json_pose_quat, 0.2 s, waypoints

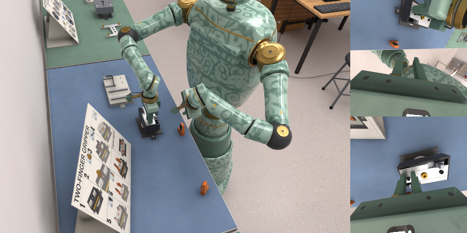R 421 -26 91, 1 1 -100, -34 -94 -1, 14. L 328 94 201, -19 -54 -82, -28 -78 57, 25. Base. Camera 949 714 1040, -48 -52 -71, -78 63 7
{"right": {"position": [0.421, -0.026, 0.091], "rotation": [0.006, -0.985, 0.171, -0.002], "gripper": 0.014}, "left": {"position": [0.328, 0.094, 0.201], "rotation": [0.293, 0.941, -0.162, -0.051], "gripper": 0.025}, "base": [0.000, 0.000, 0.000]}

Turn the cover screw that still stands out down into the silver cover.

{"right": {"position": [0.423, -0.018, 0.091], "rotation": [0.003, -0.985, 0.173, -0.002], "gripper": 0.012}, "left": {"position": [0.328, 0.092, 0.201]}, "base": [0.000, 0.000, -0.002]}
